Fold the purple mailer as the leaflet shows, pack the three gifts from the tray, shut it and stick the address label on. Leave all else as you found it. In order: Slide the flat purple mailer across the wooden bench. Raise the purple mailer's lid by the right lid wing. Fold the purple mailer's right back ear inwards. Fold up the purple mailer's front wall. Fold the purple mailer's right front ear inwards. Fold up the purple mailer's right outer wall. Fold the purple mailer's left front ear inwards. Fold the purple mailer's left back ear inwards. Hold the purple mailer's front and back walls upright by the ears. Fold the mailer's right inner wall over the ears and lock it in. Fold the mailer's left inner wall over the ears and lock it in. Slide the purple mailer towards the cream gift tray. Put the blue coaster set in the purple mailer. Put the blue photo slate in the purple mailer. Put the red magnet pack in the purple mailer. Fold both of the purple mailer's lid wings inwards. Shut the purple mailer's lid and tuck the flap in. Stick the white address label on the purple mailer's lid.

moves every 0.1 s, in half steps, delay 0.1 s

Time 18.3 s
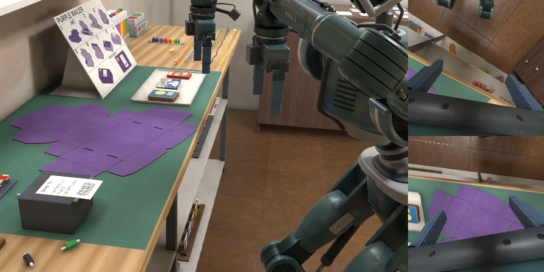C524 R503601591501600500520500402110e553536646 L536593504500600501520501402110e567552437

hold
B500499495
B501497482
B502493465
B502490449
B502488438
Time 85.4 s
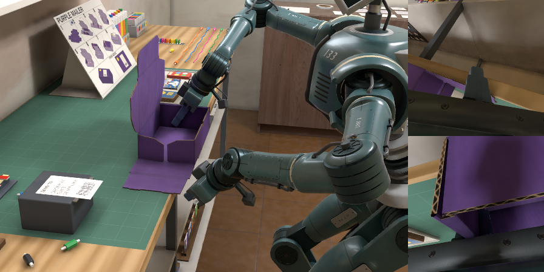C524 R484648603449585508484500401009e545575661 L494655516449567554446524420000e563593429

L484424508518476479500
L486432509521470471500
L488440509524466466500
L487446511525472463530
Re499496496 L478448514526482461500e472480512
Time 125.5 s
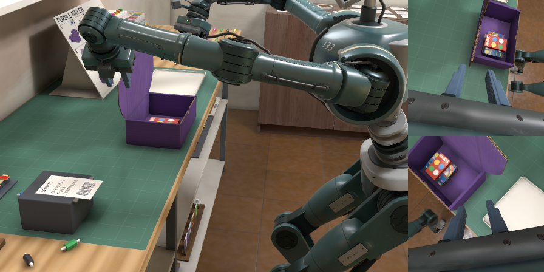C524 R485609642468585458424503565036e569570700 L452601556509578562599499486035e519572506

R445476520489446510500
R448484498494462506500
R452488484499470503500
R452490484501472502500
R461490486499478503500
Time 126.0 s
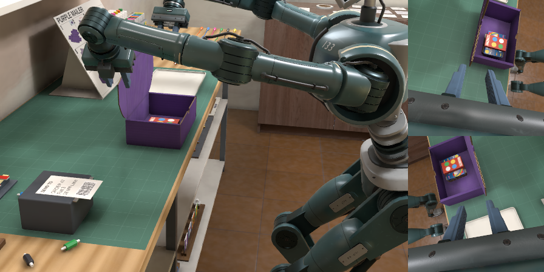C524 R471603647485578439403501525036e553575688 L452601556509578562599499486035e519572506

R479494495
hold
R499500503
hold
hold
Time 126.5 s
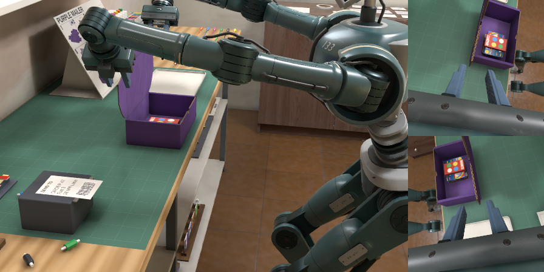C524 R466601645491577437401500515036e545575677 L452601556509578562599499486035e519572506

R493526481 L496524525500504500500
R486552461500500500480 L492548550500506500481
R486562454 L494560555500506500500
R490550461 L500550542
R497526475 L506528523
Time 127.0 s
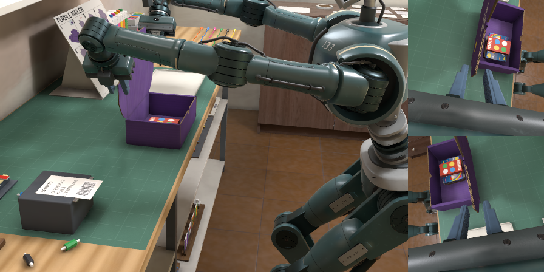C524 R464610639491577437401500515021e544579676 L450609563512578562598499483023e517576512

L503510508
R500500500
R500500500500500500484 L500498500500500500484
hold
hold
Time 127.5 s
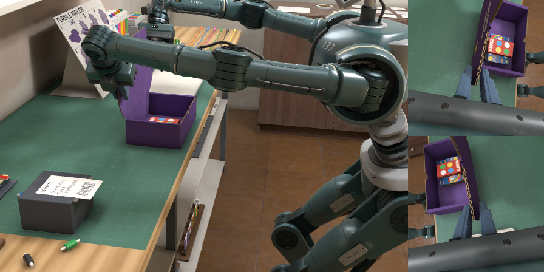C524 R464613636491577437401500515010e543581676 L451612566511578562598499483011e516578511

L500500500
hold
hold
R504500499500518500500e523490534 L506500500500482500500
R509498497500536500500 L513502500500464500500
R516498496501544502500 L519502500500456500500
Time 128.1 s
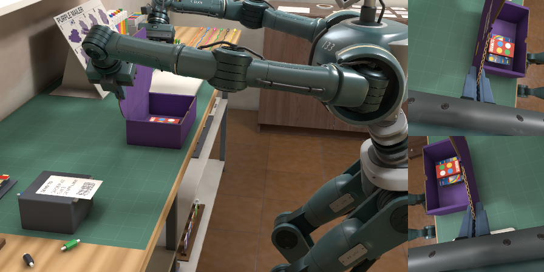C524 R464613635490577437401501516002e545580678 L451612566510578562599500484002e517577508

R517498494500550500500 L520502501500450500500
R517498489500564500500 L523502504500436500500e543456429
R520496484500572500500e551448535 L524502506500428500500
R519496482500572500500e540428511 L523500511500428500500
R515496482498568501500e526420490 L521500511498432501500
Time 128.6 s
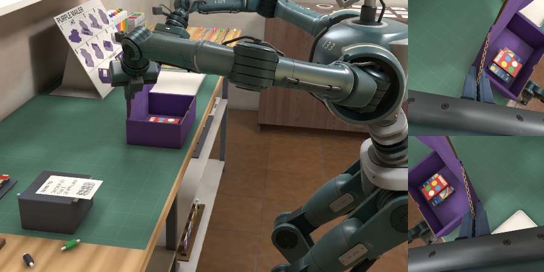C524 R469613633458577452424500565002e559572693 L456612567476577559592500538002e527568487

R512498481499560503500 L519500512499438503500
R512498481498554505500 L517500513499444504500
R514500480498552505500e494466470 L517502511500448506500e519428553
R511502479498552507500e481496477 L515504512503450508500e509452550
R510504480496552508500e471512479 L514506514503450509500e495480540
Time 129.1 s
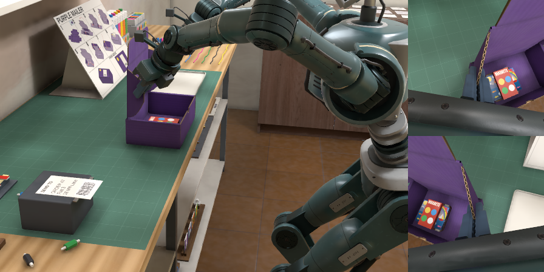C524 R472614629438575478465499594002e562555688 L461612570449576541563501578002e535548493

R510506480496550512500e468506469 L514506514504450511500e482504532
R514510480496548523500 L520512514508450523500e470528522
R520516478498546535500 L526518512513452536500e458550519
R524526485501532549500 L528526507516468550500e454562521
R528534490504516558500 L528534501514486561500e457566522
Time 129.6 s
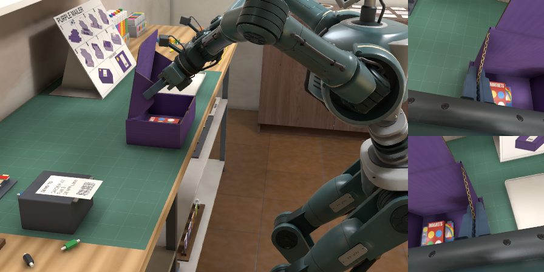C524 R476616624422561512515500599002e554557679 L467615574423563514518499598002e530551501

R528532494506504553500 L525532499512496555500e463558526
R517518494503500531500 L517518500508498533500
hold
hold
hold
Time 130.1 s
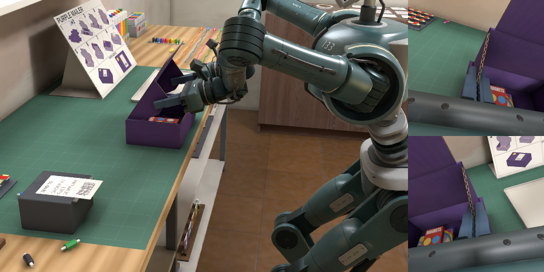C524 R481622623406530519521504598002e546565674 L472621573406531512511496599002e522561505

L499500503500502500520
hold
hold
hold
L508498497
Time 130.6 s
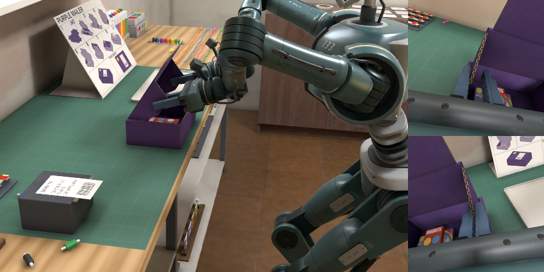C524 R481622622407531519521504598002e546565674 L472621574406531513512496599022e522561505

L530490495
L552484496
L558480496503498501500e507484502
L549476489495508498530
L528464471476536492500
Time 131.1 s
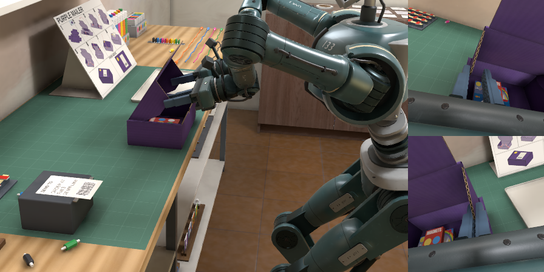C524 R481622622407531518520504598002e546565674 L480618572406531513512495599022e523560504

L507456455459560487500
L489454459450566492500e605468366
L477456472451562499500
L476464485460550502500
L478470491468538501500
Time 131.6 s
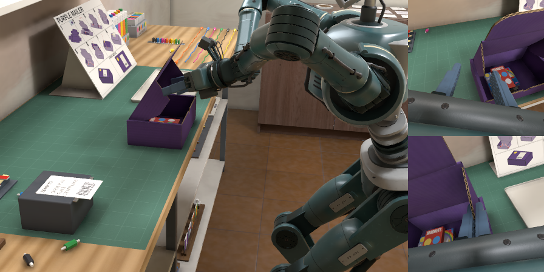C524 R481622622407531518520505598002e547565674 L482608564420545540554525580052e544550478

L481478494472532499500
L481478494474532499500
L480478497477530500500
L478478504477528500500
L476480509477526500500e490496514
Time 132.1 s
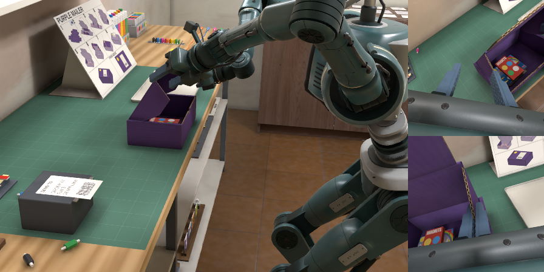C524 R481622622407531518520504598002e547565674 L476600563434556550575542552052e552542478

L474480511478526499500e477518502
L476482511480528497500e465538491
L473478514475532496500e454548497
L461466522465544498500e434552524
L453458534456554497500e423534564
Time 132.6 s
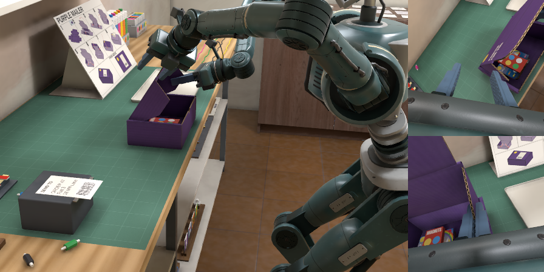C524 R481622622407531518520504598002e547564674 L469594565447567552584549522052e545547479

L471466572466544495500e434502594
L499478609482526496500e453482606
L516490628491510499500e470476605
L523496630497502497500e479478601
L531502616498498494500
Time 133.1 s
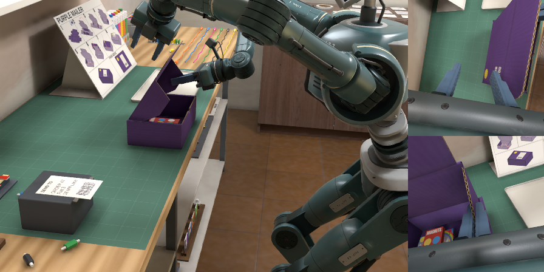C524 R481622622407531518520504598002e547565674 L465587587466581548587546484052e531548502

L542506598498498490500
L551520565498500484500
L556536531498500477500
L543556508495500474500
L530570502494500472491
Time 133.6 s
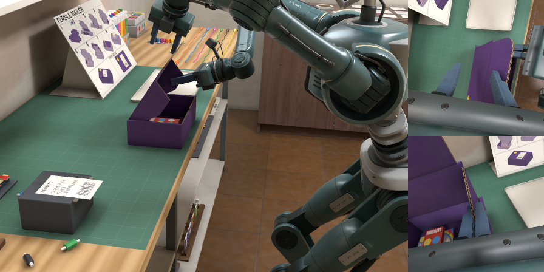C524 R481622622407531518520505598002e546565674 L476591608476586546592535483051e528547518

L513580502496502478500
L497578503499500485500
L494556502e488520509
hold
hold
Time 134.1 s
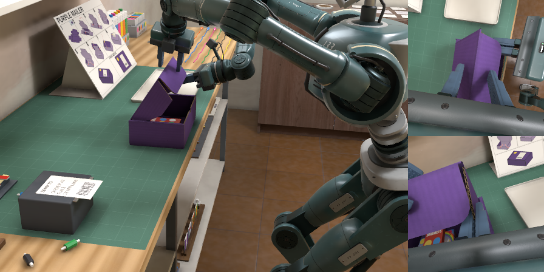C524 R481622622406530518520505598002e546565674 L480606608491590543597518482043e524554521

L495504498
R500498500503500501520
hold
hold
L495504498498500501497
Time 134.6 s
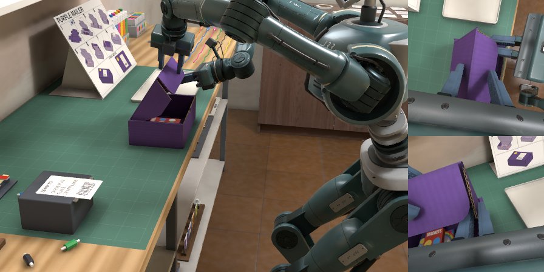C524 R481622622406530518520505598009e547565674 L480607609491590543597518482042e524554521

R502500499 L497504497498500501509
R521494494500502500500
R545486488498504501500 L497504497501500502500
R558482485498504501500
R558482490499502498500 L497504497501500502490
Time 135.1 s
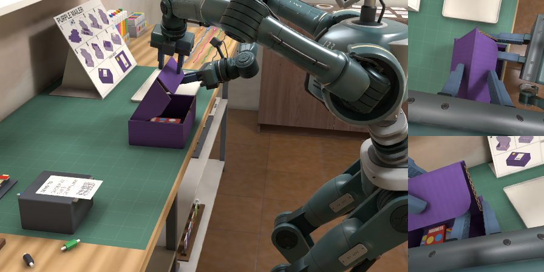C524 R485620621407530519521505598022e547564674 L480607609491590543597518482042e524554521

R548486510504484488500e541470543
R536490536508462476500 L497506497499500503509
R520496548508448469500e627494635 L503520497501500515500
R504502547507446466500e632530629 L509536495504500528500
R494506543507448466500e614542597 L514548493505500537497
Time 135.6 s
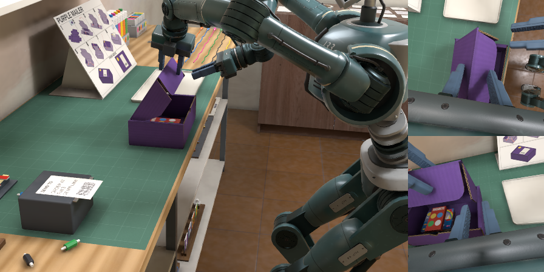C524 R497617626410543500500499600022e563559690 L480608609487589544596523482041e524553519

R490504538507450468506e586518556 L514548493505500538500
R486500531507454472500e554482519 L514542493506500534500e529456504
R479498525509460478500e523472500 L512536491505500530500e524464515
R476498521510466480500e501490496 L510532492504500528500e525466527
R475500520511468479500e484510497 L511534494503502526500e514482522
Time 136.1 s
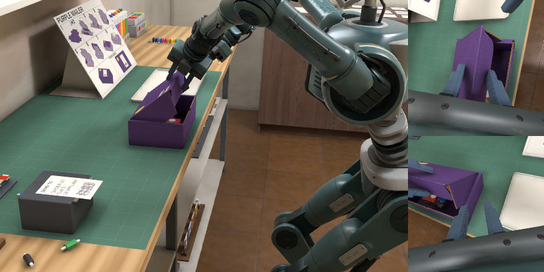C524 R494618635431566470459498591028e582561703 L484617608460578549584552485039e531543518

R471500515512468481500e469522496 L511534494503502525500e487516498
R465500510513468483500e458526490 L509532497504500524500e463550473
R462500512516466479500e446518479 L506526498506500521500e461562467
R453498517521460475500e427508458 Le475540479
R450496516519458476500e422502448 L499506498501500504500
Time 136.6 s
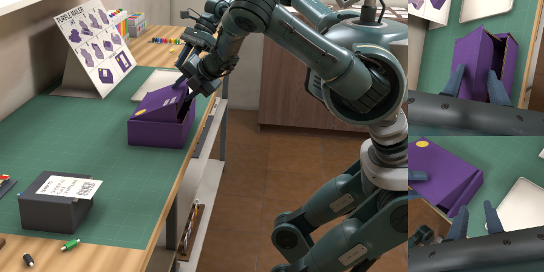C524 R485617639454580462434498575028e573566701 L487625607444565552570571487039e527548517

R469498509512474485500
hold
hold
hold
L499502496493494486497e509482514
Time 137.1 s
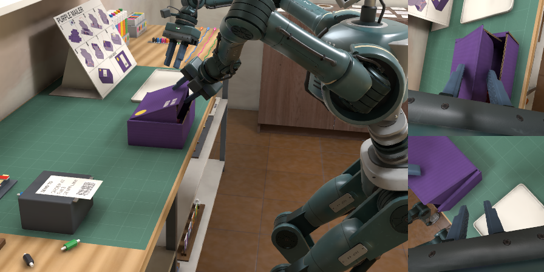C524 R479616641472588462420501561028e563566694 L487625607443563552568572488039e526550515

L501502496488490472500e514472522
L504500499486488467500e512478521
L506500500487488464512e497504510
L512504498487492453500e476542487
L518506498491498446519e465562479
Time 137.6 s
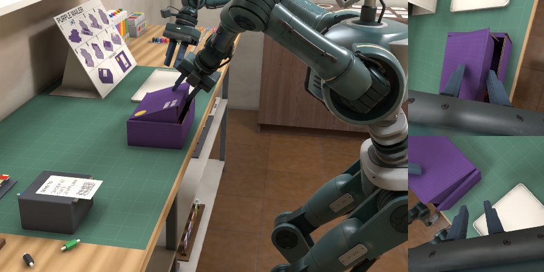C524 R479616641471588462421500561028e563566694 L488625607455579542583554488043e528547519

L524510496494500447500
L525516497495500457505
L523532498495500470500
L518542498498500482500
L512544498
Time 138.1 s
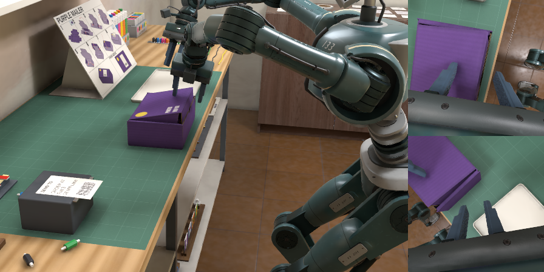C524 R479616641471588462421500561028e563566694 L493627606487592537597519486064e521559517

L508536497
L504524499
hold
hold
L500466477499502498500
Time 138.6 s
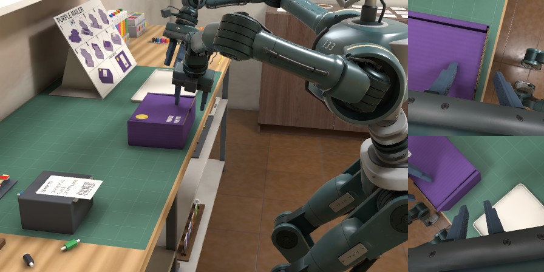C524 R479616641471588462421500561028e563566694 L494633606490592537598516486064e520562517

L497424450501502504500
R499498498 L484422410509504514500e537468397
L475456379512506521500
L468478365513508525500
L469480362514508527500
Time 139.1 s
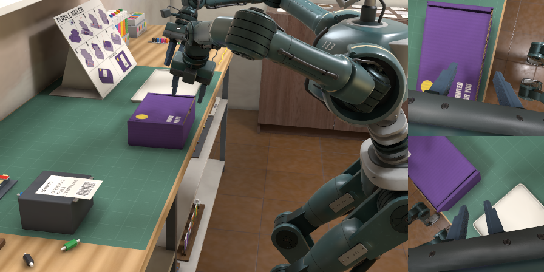C524 R479616641471588462421500561028e563566694 L492621589483589542596525484064e527558497

L469480362514506527500
L469482362516506526500e588558379
L467484363515508524500e592564396
L467486363513508525492e594568413
L467490363511506526500e588568432
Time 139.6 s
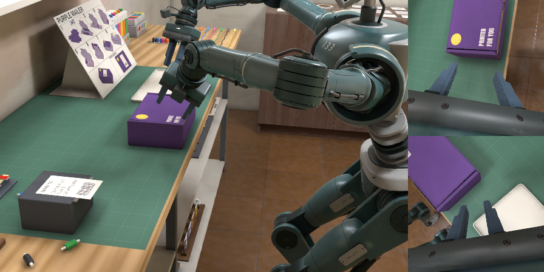C524 R479616641471588462421500561028e563566694 L483616552466576555585550484064e548571463

L466496364513506523500e580558450
L463500362512506521500
L461504363513506523500
L462506365511506524500
L460506366510506522500
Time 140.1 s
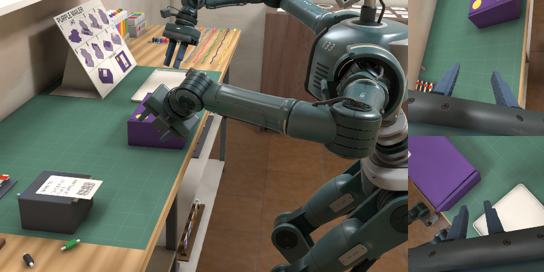C524 R479616641471588462421500561028e563566694 L474614516454560565571569487056e568586450

L460506366510506522500
L462508365510506522500
L465508372510506522500
L465504381509506520500
L474502416507504514500e452496521
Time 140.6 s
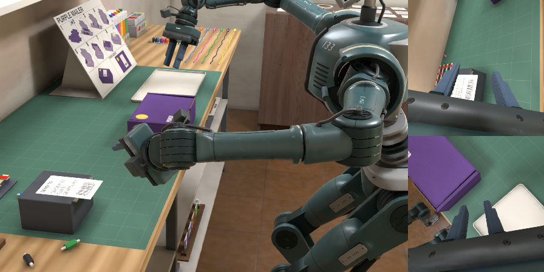C524 R479616641471588462421500561028e563566694 L464616480447543573556583492056e567588450

L487500464e474494511
hold
L500500500
hold
hold
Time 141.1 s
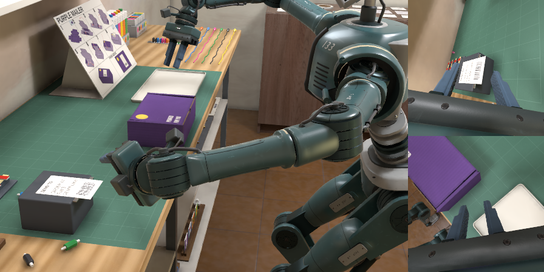C524 R479616641471588462421500561028e563566694 L460616470446537575550586493056e560588453

hold
L488530515500500506490
L477560530502502510500
L465568534502502510500
L459552528501500508500
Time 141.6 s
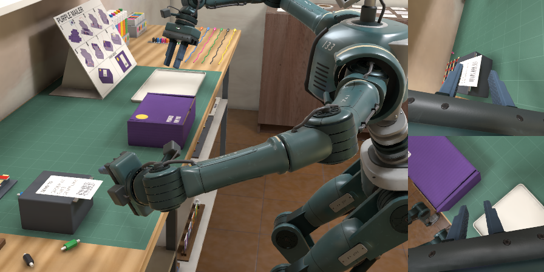C524 R479616641471588462421500561028e563566694 L457624473445534576546588494046e558589454

L454530519500500506500
L453516511499500504482
L468504505
L486496503501500502463
L497488499
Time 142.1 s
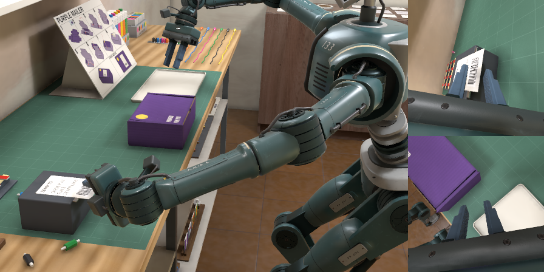C524 R479616641471588462421500561028e563566694 L447630477443532576542590494024e546594461

L497486499
hold
hold
hold
hold
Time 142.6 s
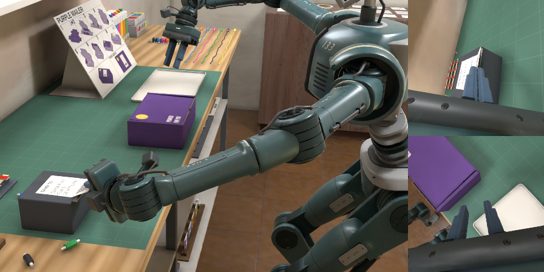C524 R479616641471588462421500561028e563566694 L446628477443531576542591494000e546593461

hold
L496474501498500490500
L492442501496500482500
L483406506496498482500
L481396513497498486500
L493418545498500490500
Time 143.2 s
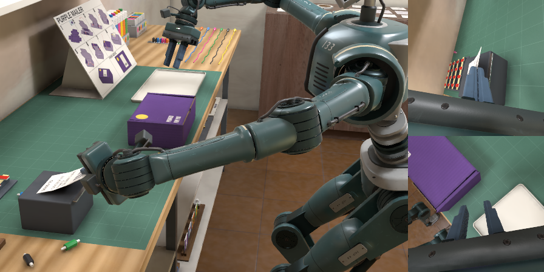C524 R479616641471588462421500561028e563566694 L445617477446538575550586493000e544588463

L510454575500500494500e535464479
L525478597e548476468
L534490613e549484470
L539496626499500498500e541492477
L542498634e527494486
